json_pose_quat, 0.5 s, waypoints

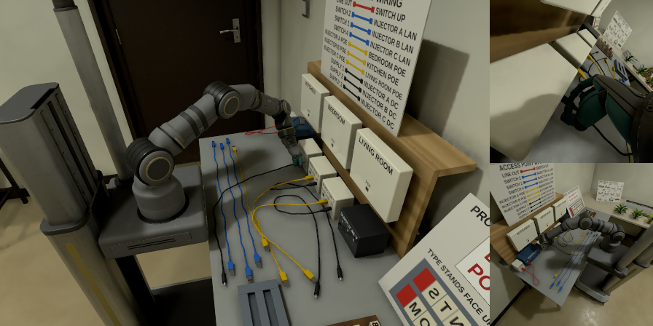R 527 193 777, 13 0 -99, -1 -100 -1, 0, tips 15 29 90, 17 48 91, 5 37 53. Base. Camera 223 -691 1455, 10 81 -58, 98 -17 -7
{"arm": {"position": [0.527, 0.193, 0.777], "rotation": [0.002, -0.998, 0.006, -0.065], "gripper": 0.000, "thumb": [0.015, 0.029, 0.090], "index": [0.017, 0.048, 0.091], "middle": [0.005, 0.037, 0.053]}, "base": [0.000, 0.000, 0.000]}

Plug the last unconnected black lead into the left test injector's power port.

{"arm": {"position": [0.529, 0.194, 0.776], "rotation": [0.001, -0.998, 0.021, -0.065], "thumb": [0.019, 0.053, 0.075], "index": [0.021, 0.026, 0.073]}}
